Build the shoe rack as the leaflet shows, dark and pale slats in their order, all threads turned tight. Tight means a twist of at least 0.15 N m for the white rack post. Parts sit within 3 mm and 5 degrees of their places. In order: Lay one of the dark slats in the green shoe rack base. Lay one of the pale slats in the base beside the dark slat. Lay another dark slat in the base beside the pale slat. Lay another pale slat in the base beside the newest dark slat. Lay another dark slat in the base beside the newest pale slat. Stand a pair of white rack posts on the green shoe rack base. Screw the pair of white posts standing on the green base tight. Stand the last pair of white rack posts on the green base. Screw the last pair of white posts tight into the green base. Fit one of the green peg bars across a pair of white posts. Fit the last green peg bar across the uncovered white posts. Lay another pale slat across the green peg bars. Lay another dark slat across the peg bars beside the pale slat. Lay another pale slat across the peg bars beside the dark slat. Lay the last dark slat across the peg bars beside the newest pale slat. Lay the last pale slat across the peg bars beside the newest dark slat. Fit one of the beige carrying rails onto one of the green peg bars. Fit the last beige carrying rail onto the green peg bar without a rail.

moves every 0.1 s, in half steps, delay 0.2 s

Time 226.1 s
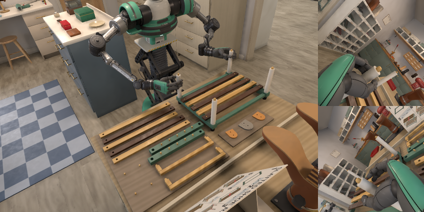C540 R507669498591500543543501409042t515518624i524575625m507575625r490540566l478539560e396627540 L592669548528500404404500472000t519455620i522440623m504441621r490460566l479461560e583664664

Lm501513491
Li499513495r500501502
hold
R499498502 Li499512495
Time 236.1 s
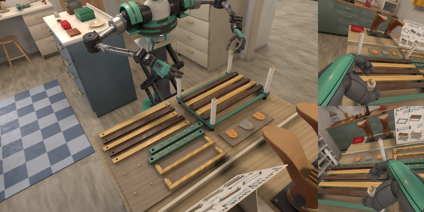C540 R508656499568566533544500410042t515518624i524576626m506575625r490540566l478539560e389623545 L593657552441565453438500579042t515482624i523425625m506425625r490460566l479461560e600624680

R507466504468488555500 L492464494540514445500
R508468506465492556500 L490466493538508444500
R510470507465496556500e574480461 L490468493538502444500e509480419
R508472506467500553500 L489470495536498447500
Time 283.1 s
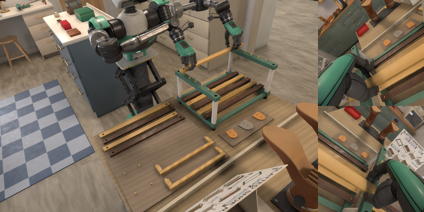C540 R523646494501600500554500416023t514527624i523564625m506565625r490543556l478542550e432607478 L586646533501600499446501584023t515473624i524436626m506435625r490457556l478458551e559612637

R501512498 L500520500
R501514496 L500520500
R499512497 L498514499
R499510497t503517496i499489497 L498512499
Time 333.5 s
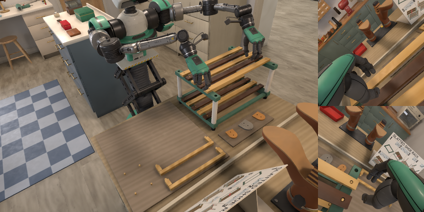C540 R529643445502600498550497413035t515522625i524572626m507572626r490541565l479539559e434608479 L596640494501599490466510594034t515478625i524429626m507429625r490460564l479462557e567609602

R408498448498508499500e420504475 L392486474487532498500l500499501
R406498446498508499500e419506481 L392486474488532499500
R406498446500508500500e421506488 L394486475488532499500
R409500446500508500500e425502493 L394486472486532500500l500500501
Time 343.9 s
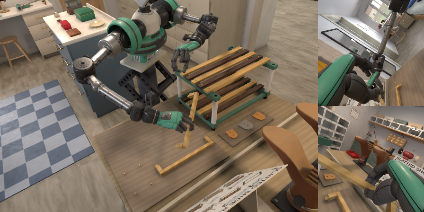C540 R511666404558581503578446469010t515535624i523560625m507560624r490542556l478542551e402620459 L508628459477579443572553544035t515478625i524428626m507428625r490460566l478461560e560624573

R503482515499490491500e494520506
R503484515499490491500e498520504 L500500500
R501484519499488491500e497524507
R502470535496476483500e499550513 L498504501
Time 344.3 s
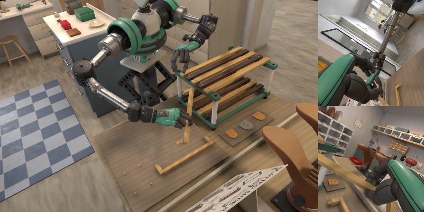C540 R511663407563577507576440476010t515535624i523560625m507560624r490542556l478542551e400624461 L508628459477579443572553544035t515478625i524428626m507428625r490460566l478461560e560624573

R504448553494464473500e506578520 L500502500
R505444562493458468500e522588519 L501506502
R506442563494456466500e539584515 L501504502
R506442563494456466500e555580514 L500504500
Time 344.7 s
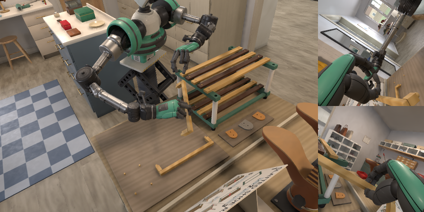C540 R511655416571568517570428493010t515535624i523560625m507560624r490542556l478542551e400634463 L508629459477579443572553544035t515478625i524428626m507428625r490460566l478461560e560624573

R506442563493456468500t504523490i499489496m499488494r500501500e567574511 L500504500
R507452558496460472500e572560510 L500504500
R508466548496466476500e569548510 L501504502
R507482532496478483500e548528507 L500500500
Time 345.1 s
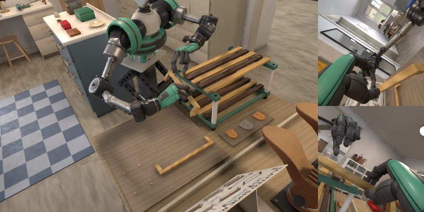C540 R513642430577552537549414517010t515535624i524560625m507560624r490542556l478542551e410651466 L508631459477579443572553544035t515478625i524428626m507428625r490460566l478461560e560625573

R502498518499488491500 L498502501
R500502507 L498500501
hold
hold
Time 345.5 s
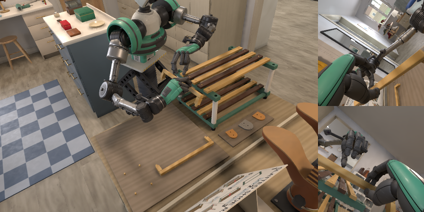C540 R514639437576544547537410525010t515535624i524560625m507560624r490543556l478542551e420658468 L508631459477579443572553544035t515478625i524428626m507428625r490460566l478461560e560625574

L498514494498504497500
L497528488496506493500
L493532483
L492528481499502498500
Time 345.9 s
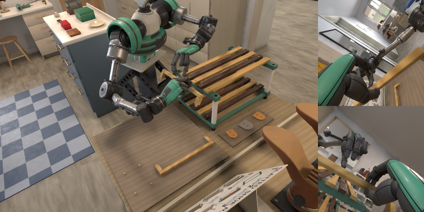C540 R514639437576544548537410525010t515535624i524560625m507560624r490543556l478542551e421658468 L508633458477579443574553543035t515478625i524428626m507428625r490460566l478461560e560626573

L494522484
L495516489
hold
hold
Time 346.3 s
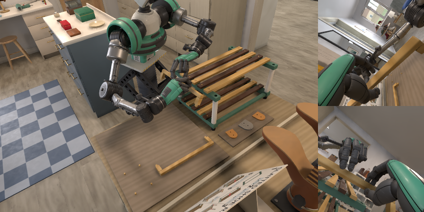C540 R514639437576544548537410525010t515535624i524560625m507560624r490543556l478542551e421658468 L506639454477578442575552541035t515478625i524428626m507428625r490460566l478461560e557630570

hold
Lt500494500i500506500m500505500
hold
Lt500494500i500506500m500505500
Lt500495500i500506500m500506500
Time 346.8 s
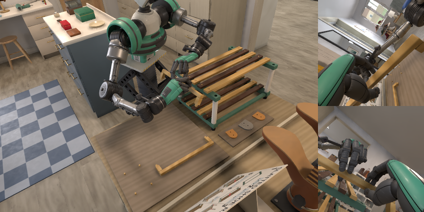C540 R514639437576544547537410525010t515535624i524560625m507560624r490543556l478542551e421658468 L506639454477578442575552541030t515476625i524431626m507431626r490460566l478461560e556630570

Rt505524491i498490497 Lt500495500i500506500m500505500
L500500500t500496500i500507500m500506500
Lt500495500i500507500m500506500
Lt500500499i500501500m500506500
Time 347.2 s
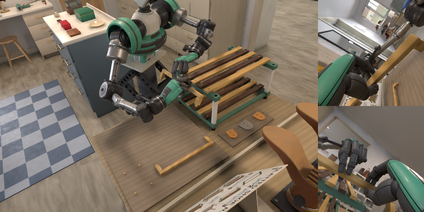C540 R514639437576544547537410525010t516534624i524560625m507560624r490543556l478542551e421658468 L506639454477578442575552541017t515470625i524438626m507437626r490460566l478461560e556630570

Lt500494498i499504498m499502498
Lt501485495i498508497m499504497r500500498l501500498
Lt502477493i498511496m499508496r500500497
Lt503476492i498512496m500509496r500500497l501500497
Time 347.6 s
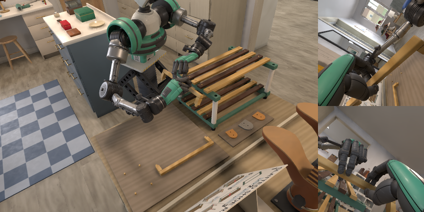C540 R514639437576544547537410525010t516534624i524560625m507560624r490543556l478542551e421658468 L506640454477578442575552541014t515470625i524441626m506440625r490460566l478461560e556630570

Lr500500497
Lr500500497l501500497
Lr500500497
Lr500500497l500500498
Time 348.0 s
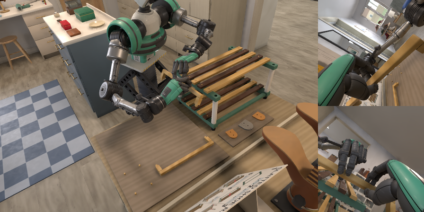C540 R514639437576544548537410525010t516534624i524560625m507560624r490543556l478542551e421658468 L506640454477578442575552541012t515468624i524441626m507441625r490460562l479461556e556630569

Lr500499497l500500498
Rt502513496i499495498m499494498
Rt499500500i500499500m500499500 Lr500499498l500499498
Rt500499500i500501500m500501500
Rt500499500i500502500m500502500
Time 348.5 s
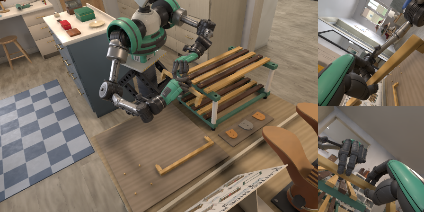C540 R514639437576544548537410525011t515534624i524560625m507560624r490543556l478542551e421658468 L506640454477578442575552541013t515468624i525441626m507441625r490459558l479461553e556630569

Rt501499500i500503500m500502500 Lr499499499l500499499
Rt500498500i500503500m500503500
Rt500494500i500505500m500506500r500499502l500499503
Rt500495500m500504500r500498506 Lr500498499l500499500
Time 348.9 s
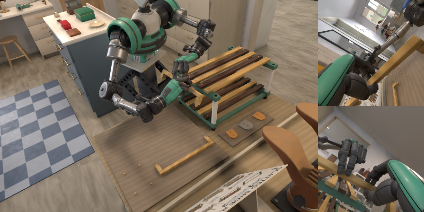C540 R514639437576544548537410525016t515532625i524562625m507562625r490543556l478542551e421658468 L506640454477578442575552541012t515468624i525441626m507441625r490459557l478460552e556630569

Rr500499505l501498506
Rt500499500r500499503
R494496499r500500502l500500503 L506496506
R488492493r500500502l500500502 L519494514502500499500e513490513
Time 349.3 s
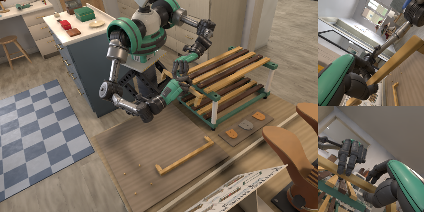C540 R514639437576544548537410525025t515526625i524567625m507567625r490541561l478540555e421658468 L506640454477578442575552541012t515468624i525441626m507440625r490457556l478458551e556630569

R478490486499502503500i499500500r500500502l500500502 L538490528504500495500
R470490477501506504500r500500502 L558486543506500491500
R470502469502514511500m500500501r500500502 L573482555506500491500
R477520465505524518500 L579482561509498492500e533480553
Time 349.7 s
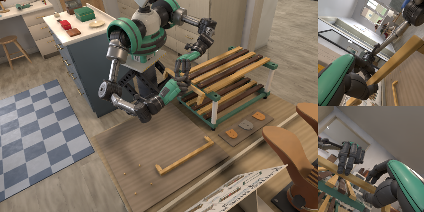C540 R512638435576545547538411525026t515526625i524567625m507567625r490541564l478539558e419658467 L511639457479579443576550542012t515468624i525441626m507440625r490457556l478458551e559629572

R484536465504532524500r500499501 L581484561508498490500e531478554
R487544466506536527500 L583488560508500490500e525482553
R491550465507538529500 L584494562509500489500e522486551
R493550464504538528500 L584496562509500489500e519486550
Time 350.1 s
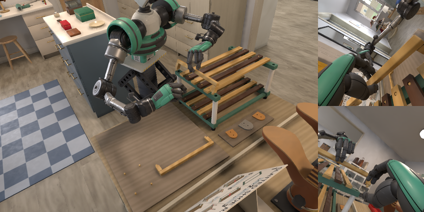C540 R506642427577553536551416515026t515526625i523567625m507567626r490541565l478539559e411656469 L528635469485583447579542545012t515468624i525441626m507440625r490457556l478458551e566625583

R493550464504540528500 L584498562508498490500e516488549
R493548464506540530500 L584498562508498490500
R491548465506538530500 L583498563509500489500
R492550462506538530500 L583498560509500489500
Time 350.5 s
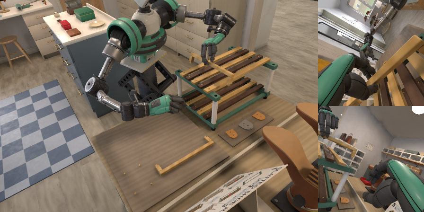C540 R504654419571568518569428493026t515526625i523567625m507567626r490540566l478539559e401653473 L547635482492587452581533548012t515468624i525441626m507440625r490457556l478458551e570623595

R493552461506540530500e470440487 L583498560509498489500e507484536
R494552463506540530500e476424478 L583498560509498489500e506482534
R493550464506540530500e487410470 L583498560508500490500e504484528
R492550462506540530500 L584498562508500490500e504484524
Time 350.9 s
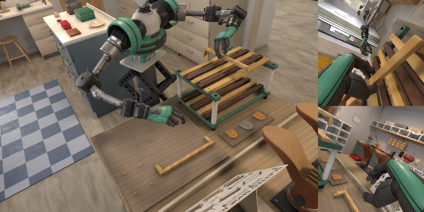C540 R502665410557582503578446468026t515526625i523567625m507567626r490540566l478539559e394643472 L565635495500590457583524550012t515468624i525441626m507440625r490457556l478458551e572620603

R496550464507538529500 L583498560509498489500
R498550465506536527500 L580500559509498489500
R495550460504538528500 L579498558509500489500
R490550456506540530500e575412457 L582496558509498489500
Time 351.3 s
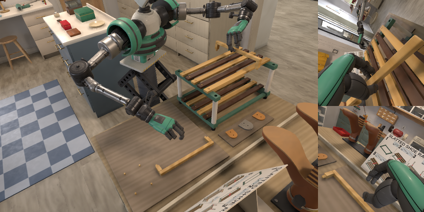C540 R500677402538592494574466443026t515526625i523567625m507567626r490540566l478539559e395624464 L584635508508592462585514552012t515468624i525441626m507440625r490457556l478458551e573617609

R490548456504540528500e590416462 L578500556508498490500
R494546463504534524500 L569506550507500493500
R496542476502526518500 L552512538506500494500
R497530485501516512500 L528512520504500495500
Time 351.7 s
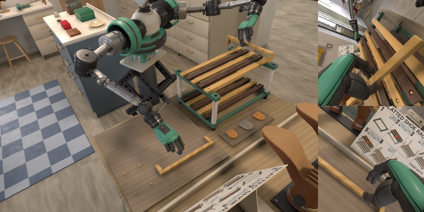C540 R498688393516598491561483423026t515526625i523567625m507567626r490540566l478539559e410607455 L602635520515593468585504553012t515468624i525441626m507440625r490457556l478458551e573614611

R497518492 L511510509
hold
hold
hold
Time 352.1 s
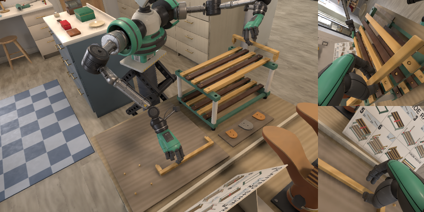C540 R497696389506599491552489415026t515526625i523567625m507567626r490540566l478539559e421604452 L610638525518594470585500553012t515468624i525441626m507440625r490457556l478458551e573614611

hold
L498502501500498500500
L498506501498496501500
L498510501
